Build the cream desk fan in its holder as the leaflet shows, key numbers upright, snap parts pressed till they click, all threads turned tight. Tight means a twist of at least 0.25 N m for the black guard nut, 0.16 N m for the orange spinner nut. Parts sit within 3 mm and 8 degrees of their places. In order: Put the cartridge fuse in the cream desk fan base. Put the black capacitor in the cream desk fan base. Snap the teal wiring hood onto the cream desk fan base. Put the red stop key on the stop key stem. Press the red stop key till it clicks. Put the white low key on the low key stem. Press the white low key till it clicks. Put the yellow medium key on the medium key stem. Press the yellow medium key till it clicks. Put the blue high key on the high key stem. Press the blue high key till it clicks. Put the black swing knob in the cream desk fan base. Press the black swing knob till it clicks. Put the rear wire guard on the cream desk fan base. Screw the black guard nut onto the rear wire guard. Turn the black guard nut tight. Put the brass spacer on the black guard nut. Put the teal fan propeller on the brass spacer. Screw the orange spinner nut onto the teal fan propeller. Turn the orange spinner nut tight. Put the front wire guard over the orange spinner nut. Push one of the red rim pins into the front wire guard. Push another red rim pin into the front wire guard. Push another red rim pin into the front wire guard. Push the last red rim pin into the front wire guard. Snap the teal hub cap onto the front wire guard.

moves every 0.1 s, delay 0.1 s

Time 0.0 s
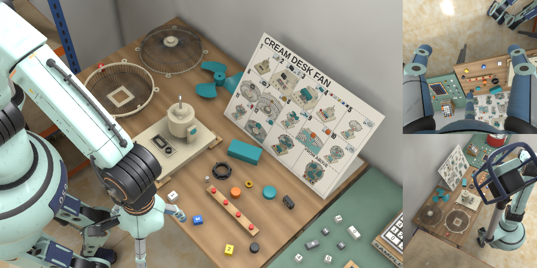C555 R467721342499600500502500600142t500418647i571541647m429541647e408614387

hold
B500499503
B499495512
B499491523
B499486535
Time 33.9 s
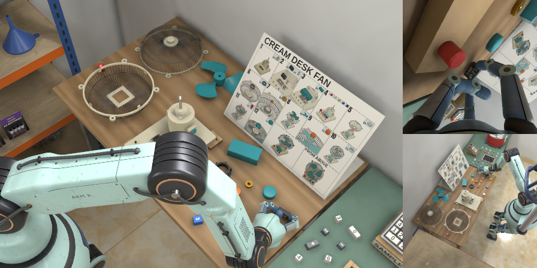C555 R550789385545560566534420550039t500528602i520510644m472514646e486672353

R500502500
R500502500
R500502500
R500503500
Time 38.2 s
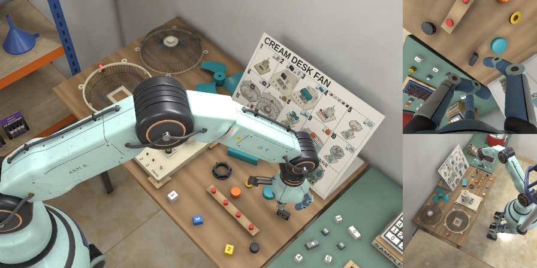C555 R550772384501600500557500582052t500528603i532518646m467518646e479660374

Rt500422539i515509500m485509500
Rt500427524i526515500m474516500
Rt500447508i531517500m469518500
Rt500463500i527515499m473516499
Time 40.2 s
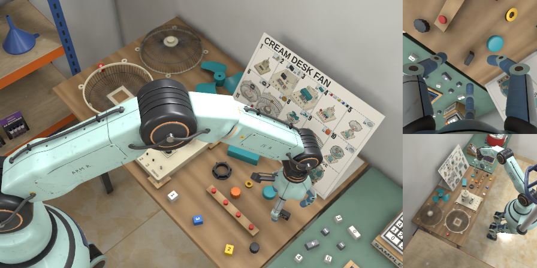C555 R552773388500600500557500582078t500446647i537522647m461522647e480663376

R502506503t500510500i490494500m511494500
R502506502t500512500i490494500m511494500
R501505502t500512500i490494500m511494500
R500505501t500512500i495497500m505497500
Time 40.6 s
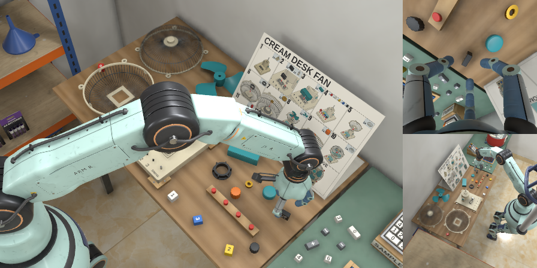C555 R553775389500600500557500582050t500460647i525515647m474515647e481665376

R500504500t500512500i496498500m505497500
R500504500t500512500
R500503500t500502499i494497498m506496498
R500502500t500504500i499499500m501499500
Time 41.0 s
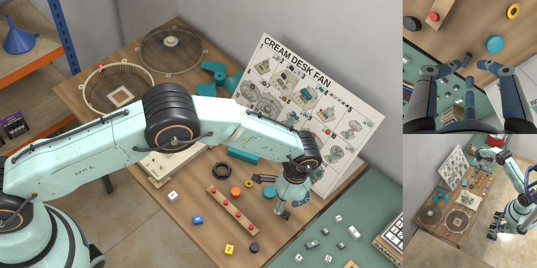C555 R553777389500600500557500582032t500475647i520512647m480512647e481667377

Rt500504499i496497498m505497498
Rt500510497i491495496m510495496
Rt500501501i501501501m498501501
Rt500498501m495503502
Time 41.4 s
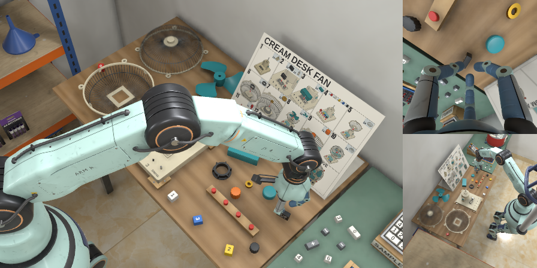C555 R553778389500600500557500582017t500481645i513508644m487507644e481667377

hold
hold
hold
hold
R501506497i501500500
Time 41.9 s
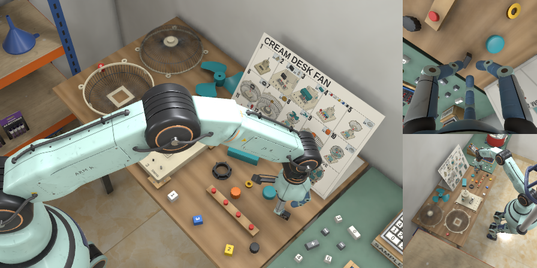C555 R553778389500600500557500582028t500478646i519511647m481511647e481667377

R502513495
R502518496
R501519498500499500500
R500514499
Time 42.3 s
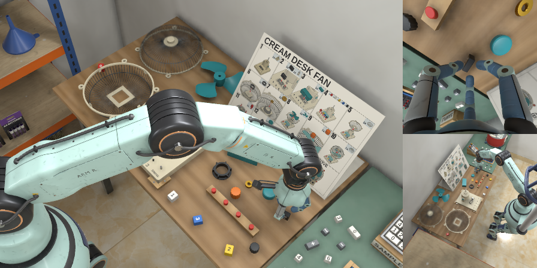C555 R553783387500600500557500582029t500478646i519511647m481511647e483670376

R500508500
R500504500
R500502500
R500501500
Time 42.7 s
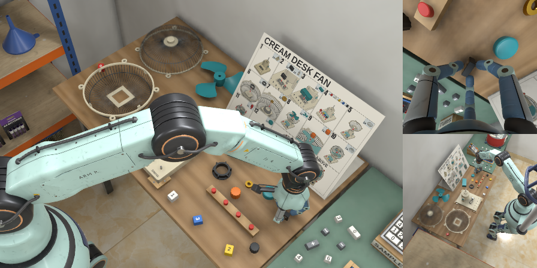C555 R554787387500600500556500583029t500478646i520511647m481511647e484673376

hold
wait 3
Rt500504500i495497500m504497500
hold
Rt500504501i495497500m505497500
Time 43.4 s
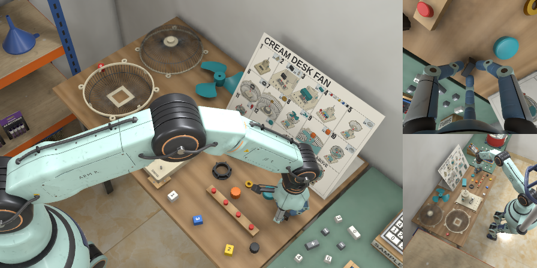C555 R553787387500600500556500583025t500480646i517510647m482510647e484673376

Ri495497500m505497500
Rt500499500i499500500m505497500
Ri500500499m506497499
Rt500502499i498498499m502499499
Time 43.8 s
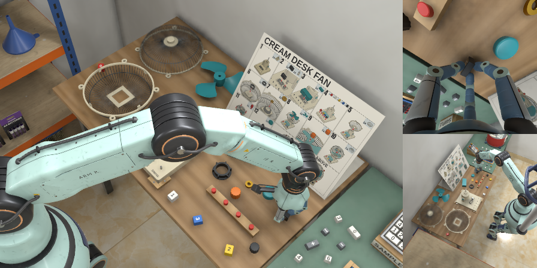C555 R553787387500600500556500583019t500480647i514509647m487508647e484673376

Rt500510497i491494496m507496496
Rt500515494i484491492m512492492
Rt500518491i482489488m516488488
R500494500i488489491m512488491
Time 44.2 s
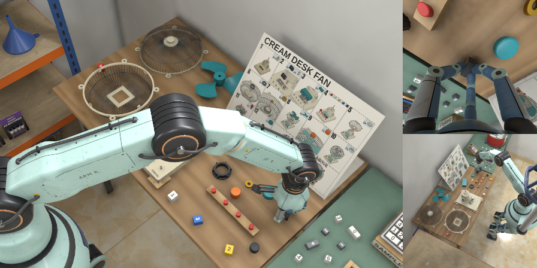C555 R553787387500600500556500583009t500482647i506507644m494507644e484673376

R500483501t500516492i487489490m513489490
R493473505500501500500
R481468512500502501500
R471469519500502501500
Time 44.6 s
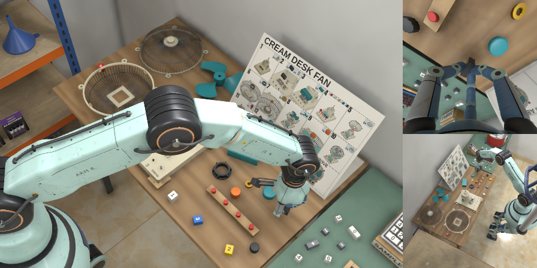C555 R551779389500600500557500582008t500482647i506507644m494507644e482668376

R463474523500503500500
R459480526500503500500
R458484527500503501500
R457486528500503501500
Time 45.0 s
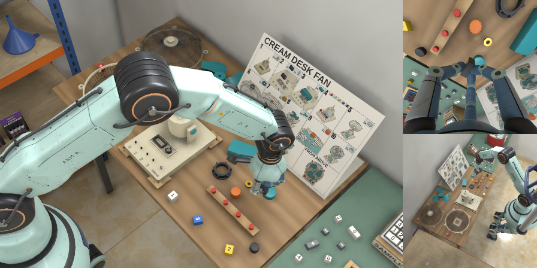C555 R535768399501600500560500580008t500482647i506507644m494507644e471651381

R457488527500503501500
R456488528500503501500
R457488528500502501500
R457488528501502501500
